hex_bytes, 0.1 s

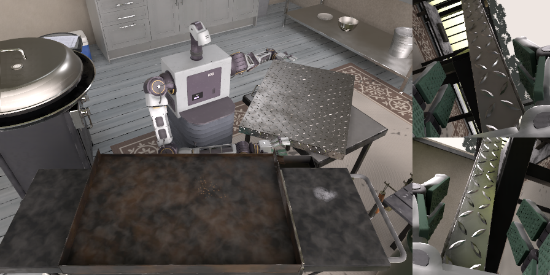R 432 1181 1195, 100 -4 6, 4 100 -1, 79. L 654 1186 2072, 66 -4 -75, -5 -100 1, 79. Camera 1928, 0 68 73, 100 0 0

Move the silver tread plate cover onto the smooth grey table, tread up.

7FE75D7D97F380580032A8018927D87FE7EA7FD32A
